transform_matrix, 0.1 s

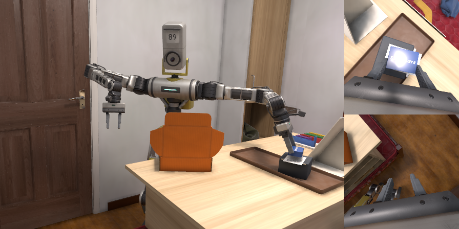R 416 -197 137, 28 13 -95, 42 -91 0, 45. L 354 664 126, 7 41 -91, 99 -17 0, 74. Base. Camera 1671 550 507, -93 -32 -20, -33 94 4
right matrix: 0.864 0.417 0.283 0.416 0.397 -0.909 0.128 -0.197 0.311 0.002 -0.951 0.137; gripper: 0.045
left matrix: 0.155 0.985 0.072 0.354 0.897 -0.171 0.408 0.664 0.415 0.001 -0.910 0.126; gripper: 0.074
base: 0.000 0.000 0.000

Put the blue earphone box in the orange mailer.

right matrix: 0.862 0.421 0.283 0.416 0.401 -0.907 0.129 -0.196 0.311 0.002 -0.951 0.137
left matrix: 0.194 0.977 0.091 0.381 0.889 -0.214 0.405 0.649 0.415 0.002 -0.910 0.126; gripper: 0.072
base: 0.000 0.000 0.037
